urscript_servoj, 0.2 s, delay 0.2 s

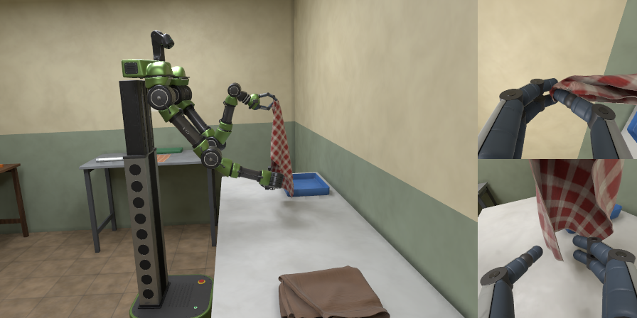R joints -2 30 43 68 -105 -9, 622 16 145, 30 89 -35, 95 -32 -1, 42, tips 0 -30 145, 12 30 147, -12 30 146. L joints -25 33 129 -23 -113 9, 649 73 608, 100 5 0, 0 0 -100, 0, tips 0 3 140, 12 -7 144, -12 -5 144. Torso joints 720. Base. Camera 496 -1918 709, -3 98 -21, 100 2 -4
servoj([-0.0306, 0.5311, 0.7534, 1.1907, -1.8379, -0.1486]) # right
rq_move(169) # right
set_thumb([0.000, -0.030, 0.145]) # right
set_index([0.012, 0.030, 0.147]) # right
set_middle([-0.012, 0.030, 0.146]) # right
servoj([-0.4348, 0.5685, 2.2572, -0.3999, -1.9806, 0.1562]) # left
rq_move(255) # left
set_thumb([0.000, 0.003, 0.140]) # left
set_index([0.012, -0.007, 0.144]) # left
set_middle([-0.012, -0.005, 0.144]) # left
set_torso([0.720])
set_base([0.000, 0.000, 0.0000])

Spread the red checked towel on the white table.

servoj([-0.0640, 0.5943, 0.6161, 1.1863, -1.7803, -0.2074]) # right
rq_move(182) # right
set_thumb([0.000, -0.026, 0.145]) # right
set_index([0.012, 0.026, 0.146]) # right
set_middle([-0.012, 0.026, 0.146]) # right
servoj([-0.4351, 0.5683, 2.2581, -0.4002, -1.9805, 0.1558]) # left
set_thumb([0.000, -0.013, 0.131]) # left
set_index([0.012, 0.009, 0.136]) # left
set_middle([-0.012, 0.009, 0.136]) # left
set_base([0.000, 0.000, 0.0001])
